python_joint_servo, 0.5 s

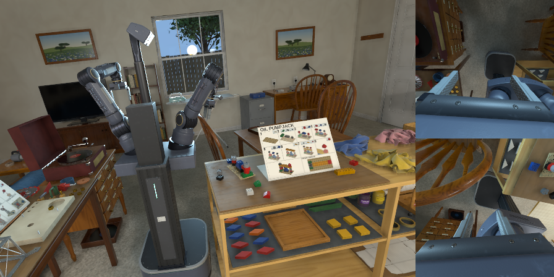R joints -42 -22 -54 120 -25 79 64, 244 -332 289, -10 24 -97, -92 -40 0, 48. L joints -1 -2 9 88 -19 98 8, 352 272 463, 0 0 -100, 0 -100 0, 110. Torso joints 577. Base. Camera -1300 -316 661, 94 0 -33, -4 -99 -11
right.servo_j([-0.736, -0.386, -0.950, 2.092, -0.442, 1.387, 1.120])
right.gripper.move(0.048)
left.servo_j([-0.022, -0.043, 0.161, 1.541, -0.339, 1.702, 0.147])
left.gripper.move(0.110)
torso.move(0.577)
base.move(0.000, 0.000, 0.000)

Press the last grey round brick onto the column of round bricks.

right.servo_j([-0.622, -0.528, -0.840, 2.157, -0.504, 1.462, 1.147])
